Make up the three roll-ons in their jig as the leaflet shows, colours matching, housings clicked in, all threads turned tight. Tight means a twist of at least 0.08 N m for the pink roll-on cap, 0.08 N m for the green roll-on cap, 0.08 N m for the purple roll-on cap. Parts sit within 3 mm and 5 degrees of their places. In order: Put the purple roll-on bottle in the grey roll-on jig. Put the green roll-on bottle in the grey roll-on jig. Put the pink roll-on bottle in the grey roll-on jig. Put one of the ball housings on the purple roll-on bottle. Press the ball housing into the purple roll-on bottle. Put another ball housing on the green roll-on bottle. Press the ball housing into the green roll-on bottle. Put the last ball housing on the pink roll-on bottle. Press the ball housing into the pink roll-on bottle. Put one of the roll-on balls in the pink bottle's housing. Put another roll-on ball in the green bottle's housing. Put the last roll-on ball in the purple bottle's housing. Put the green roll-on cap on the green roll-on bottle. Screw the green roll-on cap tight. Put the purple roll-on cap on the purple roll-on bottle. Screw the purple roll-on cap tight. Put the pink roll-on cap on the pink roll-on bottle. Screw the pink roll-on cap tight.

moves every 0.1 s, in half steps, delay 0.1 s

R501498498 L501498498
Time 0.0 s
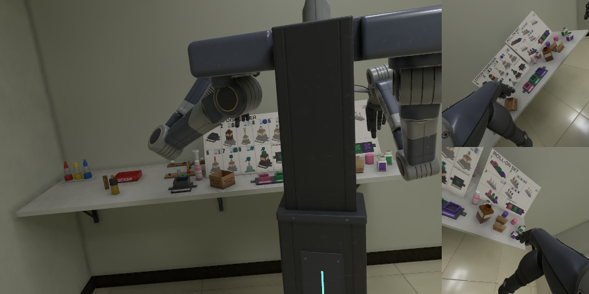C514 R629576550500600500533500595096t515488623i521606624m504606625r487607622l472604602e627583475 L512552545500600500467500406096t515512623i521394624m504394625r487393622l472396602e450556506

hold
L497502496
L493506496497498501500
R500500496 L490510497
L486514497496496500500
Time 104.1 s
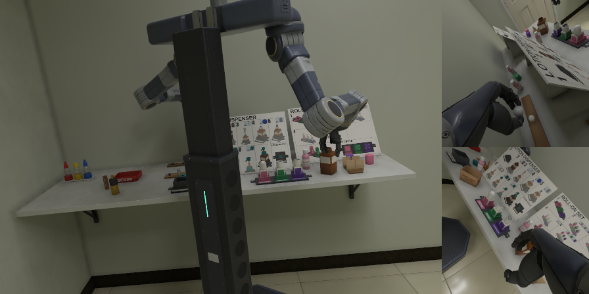C514 R599599576500600500459500591049t515515624i524579626m507579625r490540566l478539559e568548492 L476583698500600501400500497018t515471624i524437626m506437625r490460559l479460553e411528635

L557402447498514499500e490462517
L560410442498514499500e496464520
L560422433498514499500r500499499e498470520
L561438422498516499500e503476520
L564462414498516499500e506488517
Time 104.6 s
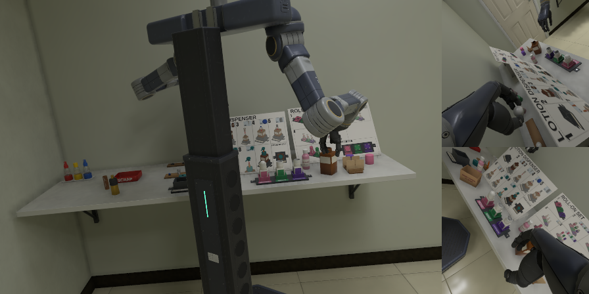C514 R599599576500600500459500591049t515515624i524579626m507579625r490540566l478539559e568547492 L492559683501600501401500511018t515471624i524437626m506437625r490459557l478459551e408518639

L563484407500516500500i499506498r499499499
L564506401500516500500
L566524402498514499500e524518522
L567540404498514499500e531522526
L566552411500516500500e541532529
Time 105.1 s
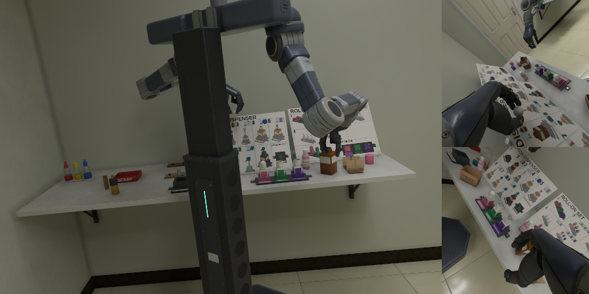C514 R599599576500600500459500591049t515515624i524579626m507579625r490540566l478539559e568547492 L511560657500600500403500525018t515471624i524438625m506438625r489458556l478459551e412518644

L566560418500514500500e552540531
L566566422498514499500e560544528
L567572425498514499500
L565574428501512498500
L563574427501510498500
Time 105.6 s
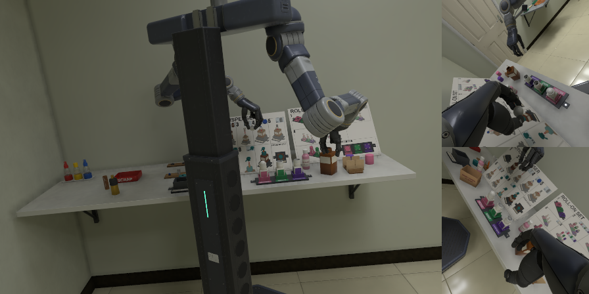C514 R599599576500600500459500591049t515515624i524579626m507579625r490540566l478539559e568547492 L530578636499600499408500538018t515471624i524438625m506438625r489458556l478459551e428529653

L562572425500510500500
L560570424501510498500
L556566428501508498500
L547556437501506498500t500490497r500499500
L535546449501504498500
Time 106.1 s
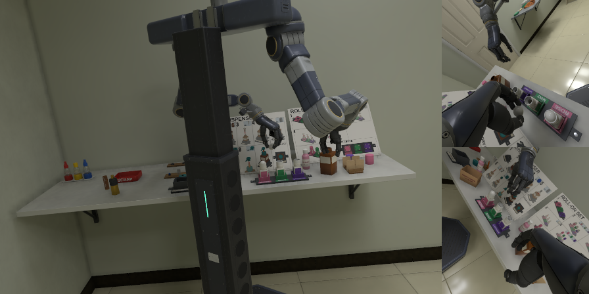C514 R599599575500600500459500591049t515515624i524579626m507579625r490540566l478539559e568547492 L545596617499600499411500546018t515471624i524438625m506438625r489458556l478459551e449544652

L524530465501502498500
L513518480501502498500
L506510490
L503506495
hold
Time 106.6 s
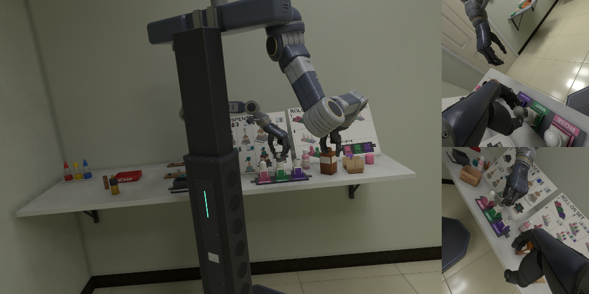C514 R599599575500600500459500591049t515515624i524579626m507579625r490540566l478539559e568547492 L552604608500600500413500549018t515471624i524438625m506437625r490457556l478459551e457550647

hold
hold
L497510498
L497520498
L498522499
L498520499
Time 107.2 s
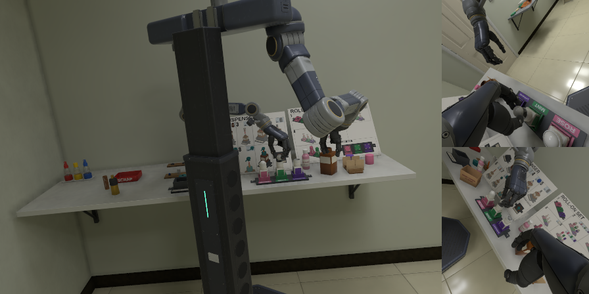C514 R599599575500600500459500591049t515515624i524579626m507579625r490540566l478539559e568547492 L552607608500600500413500548018t515471624i524438625m506437625r490457556l478459551e457551647

L498512499
hold
hold
L498498499501498498500t501492498i499504498m500503499
L498498499501496498500t500497500i500502500m500501500
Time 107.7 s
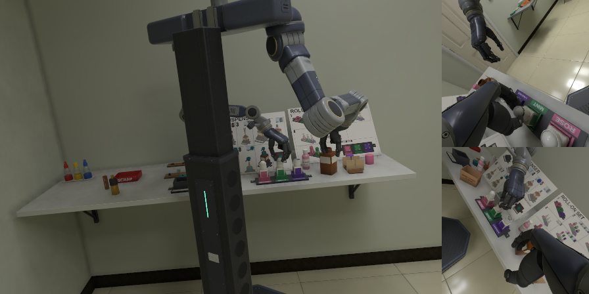C514 R599599575500600500459500591049t515515624i524578626m507579625r490540566l478539559e568547492 L552610608500600500413500548018t515471624i524438625m506437625r490457556l478459551e457551646

Lt500501500i500499500m500499500
Lt500502500i500498500m500498500
Lt500503500i500496500m500497500
L497496501t500504500i500496500m500496500
L497472501500502500500t500505500i500493500m500493500r500502503l500500503
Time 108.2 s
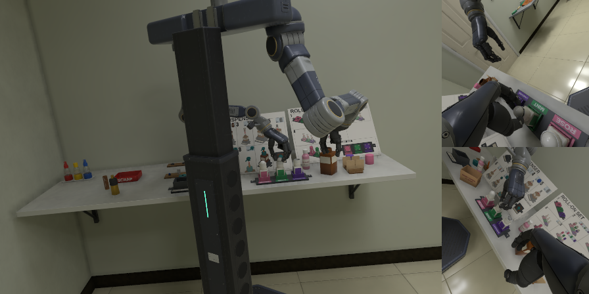C514 R599599575500600500459500591049t515515624i524579626m507579625r490540566l478539559e568547492 L552610608501600500412500547023t514473624i524435625m506435625r490457556l478459551e456552645

L496444503t501503500i500496500m500496500r501503504l500501503
L493430512500498500500t501504500i500494500m500494500r500502506l501502506
L486426529497490501500
L480422553497480501500t500503500l500500503
L472420571500474500500r500500502l500500502
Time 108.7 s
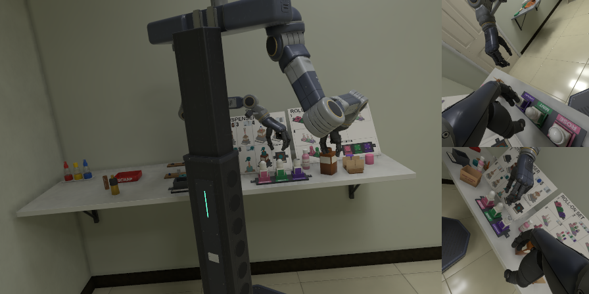C514 R599599575500600500459500591049t515515624i524579626m507579625r490540566l478539559e568547492 L551595612500600500411501545037t515479624i524427625m506427625r490460562l479461557e454548649

L464424581500474500500r500500502
L461428588498474499500r500500502
L457432590498476499500r500500502l501500501
L453434588500480500500
L449438588500482500500
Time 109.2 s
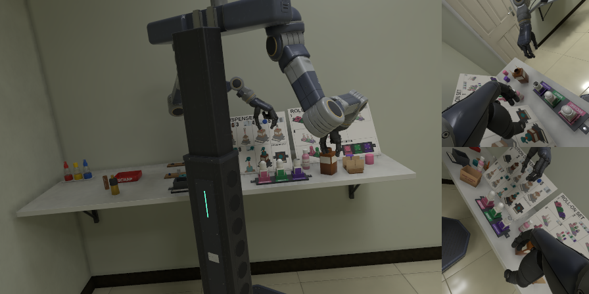C514 R599599575500600500459500591049t515515624i524579626m507579625r490540566l478539559e568547492 L541575634502600499402502522040t515481624i524426625m506426625r490460565l479461559e441541651

L444444588500484500500
L441452591503486499500
L439460594503488499500e452466492
L435472597500490500500e456470489
L432484597500490500500e463480484
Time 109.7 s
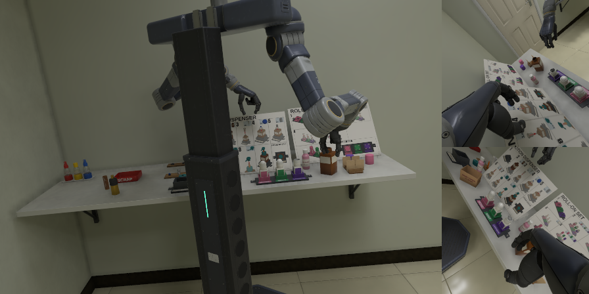C514 R599599575500600500459500591049t515515624i524579626m507579625r490540566l478539559e568547492 L526560660503600500400503507040t515481624i524426625m506426625r490460566l479461559e426532650

L431498596501490498500e470490479
L428512593500490500500e477496480
L427530586500492500500e486502481
L427546578500494500500e490508481
L428564568500496500500e495516479
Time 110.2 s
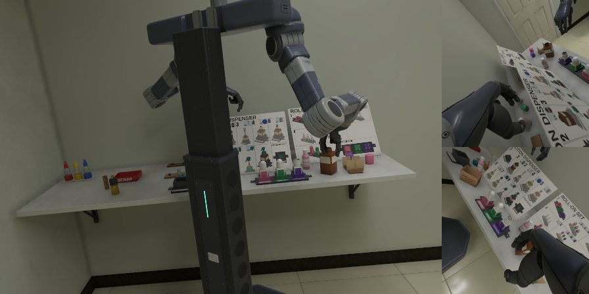C514 R599599576500600500459500591049t515515624i524579626m507579625r490540566l478539559e568547492 L507562686504600500400504498040t515481624i524426625m506426625r490460566l479461559e419529644

L432578556500496500500e501520482
L435588547498496499500m501500500
L438592539498498499500
L444598531499498497500
L450602525499496497500e520526493
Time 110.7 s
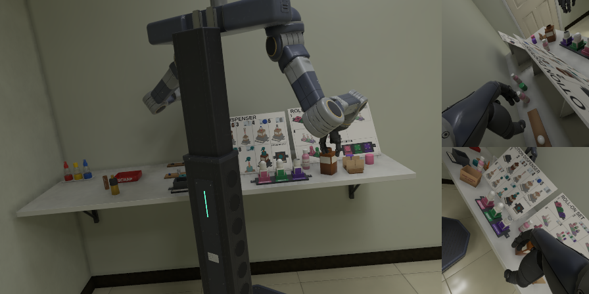C514 R599599576500600500459500591049t515515624i524579626m507579625r490540566l478539559e568547492 L488584701505600498400505494040t515481624i524426625m506426625r490460566l479461559e420535639

L460604519500494500500e523524496
L472602517503492502500e528524499
L488590514504488505500e527522501
L500572509503488506500
L505552503502490508500
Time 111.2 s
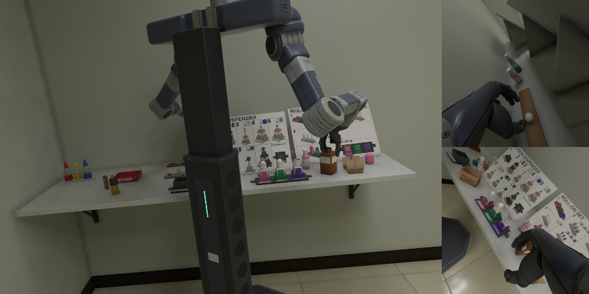C514 R599599576500600500459500591049t515515624i524579626m507579625r490540566l478539559e568547492 L479612707505600498401505487040t515481624i524426625m507426625r490460566l479461559e426542638

L506532501503492506500
L504514500503494504500
hold
hold
hold
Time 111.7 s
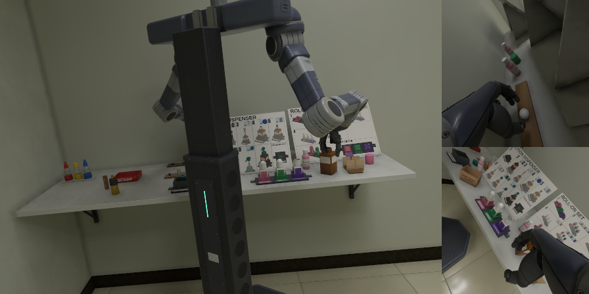C514 R599599576500600500459500591049t515515624i524579626m507579625r490540566l478539559e568547492 L480620708501600500402501481040t515481624i524426625m507426625r490460566l479461559e429545638

hold
hold
L501498498
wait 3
L499514497
L499530497t500496500i500504500m500504500
L499532497502500501500t500495500i500505500
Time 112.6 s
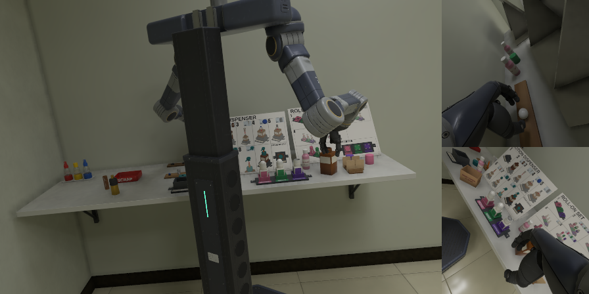C514 R599599576500600500459500591049t515515624i524579626m507579625r490540566l478539559e568547492 L480622708501600500402501481040t515481624i524426625m507426625r490460566l479461559e430545638

L498528499i500505500m500504500
L498516499t500496500i500505500m500504500
L499504497t500497500i500505500m500504500
Lt500497500i500505500m500504500
Lt500496500i500505500m500504500
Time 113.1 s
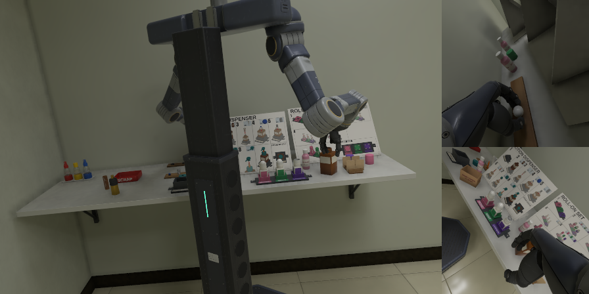C514 R599599576500600500459500591049t515515624i524579626m507579625r490540566l478539559e568547492 L480627708500600500402500481025t515474624i524434625m507433625r490460566l479461559e433547639

Lt500496500i500505500m500504500
Lt500496500i500505500m500504500
Lt500501500i500500499m500502500
Lt500495499i499503499
L499494497t501490498i499504499m499502499r500500497l500500498
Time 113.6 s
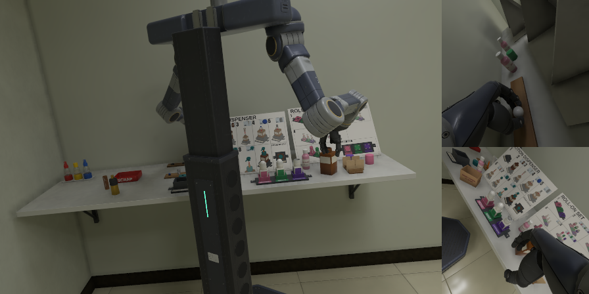C514 R599599576500600500459500591049t515515624i524579626m507579625r490540566l478539559e568547492 L480627708500600500402500481021t515473625i524438625m507437625r490460566l479461559e433547639

L496472495498502499500t501487497i499506499m499504498
L492444493499506497500i499506498r500500497l501500497e472484496
L484416487498514492500t501488497i499508498m500506498r500500497e460476494
L480396478497520489500l501500498e457474490
L489386471497520489500r500500497l500500498e458474488
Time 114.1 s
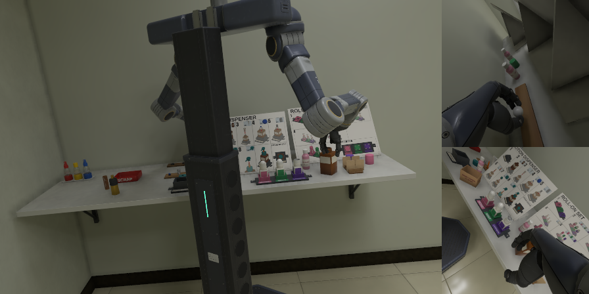C514 R599599576500600500459500591049t515515624i524579626m507579625r490540566l478539559e568547492 L478613706504600499401504488018t515471624i524439626m506437625r490460562l479461556e427544637

L504380468496516491500e464472491
L525382463497512496500r500499497l500500498e469472494
L544388462501506503500e475474500
L561398460502500505500r500499498l500499498e482474508
L572404457502496508500e489472517
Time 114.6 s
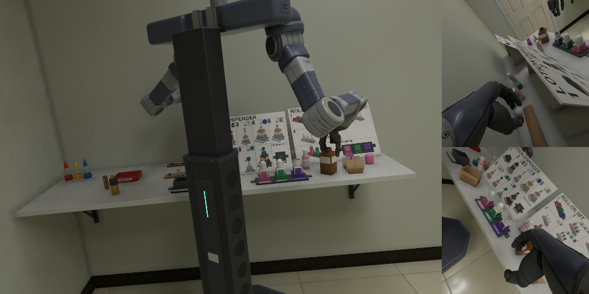C514 R599599576500600500459500591049t515515624i524578626m507579625r490540566l478539559e568547492 L484582697507600498400507499018t515471625i524439626m506437625r490459558l479460553e417537635

L579410452502494508500e497474526
L584420448503492506500r500499499l500499499e504474534
L587432438502492505500e512476541
L589444430501494503500e521480544
L589464421500496500500r499499499l500499499e531492540
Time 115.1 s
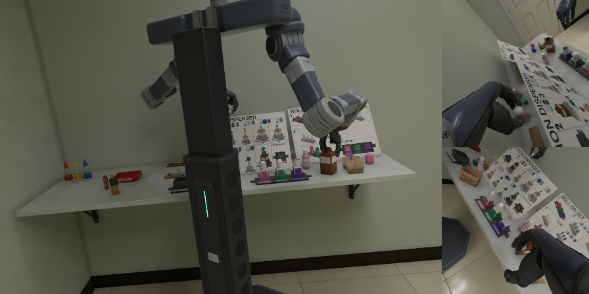C514 R599599576500600500459500591049t515515624i524578626m507579625r490540566l478539559e568547492 L506560683500600501400500494018t515471625i524439626m506437625r490458557l478459552e417529643

L586486415e537502536
L583510411499496497500e545514530
L581528412498496499500
L577544415
L573556417497498501500
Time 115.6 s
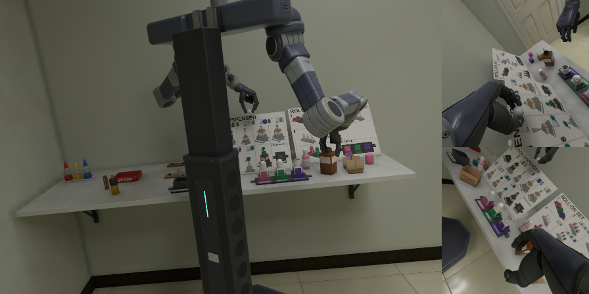C514 R599599576500600500459500591049t515515624i524579626m507579625r490540566l478539559e568547492 L530561660499600500400499491018t515471625i524439626m506437625r490458556l478458551e428530652

L571562418499496502500
L568566419499496502500
L565570419500496500500
L563570419500496500500
L562568418500494500500e569546470
